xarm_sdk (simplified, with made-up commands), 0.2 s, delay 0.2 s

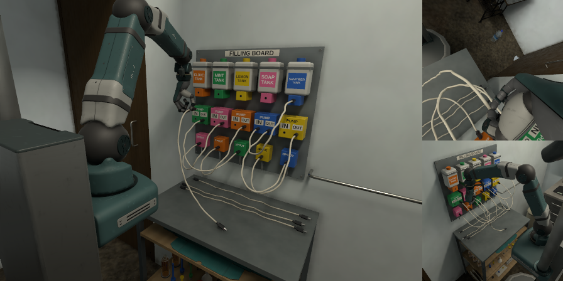R 565 124 424, 25 -55 -80, -11 80 -59, 0, tips 18 38 106, 19 53 108, 7 45 62. Base. Camera -251 -489 591, 82 50 -28, 53 -85 3
arm.set_servo_cartesian([564.9, 123.9, 424.1, -143.5, 7.9, -166.1])
arm.set_gripper_position(0)
arm.move_thumb(17.9, 38.1, 106.2)
arm.move_index(18.9, 53.3, 107.9)
arm.move_middle(6.7, 44.8, 62.5)
base.move(0.0, 0.0, 0.0)

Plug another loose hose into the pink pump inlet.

arm.set_servo_cartesian([646.5, 96.7, 361.3, -143.6, 7.8, -170.1])
arm.move_thumb(19.8, 52.9, 97.1)
arm.move_index(22.4, 38.2, 97.8)
arm.move_middle(6.7, 44.8, 62.9)
base.move(-0.2, 0.0, 0.0)
